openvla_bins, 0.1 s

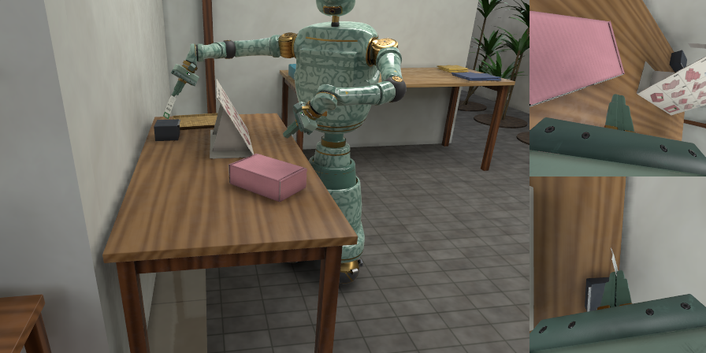R -401 -368 1870, -47 88 2, -72 -37 -58, 0. L 84 -158 1552, -63 55 55, -23 -81 54, 0. Base. Camera 641, 1 -92 -40

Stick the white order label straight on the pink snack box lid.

128 128 128 128 128 128 0 128 128 128 128 128 128 0 137 136 126
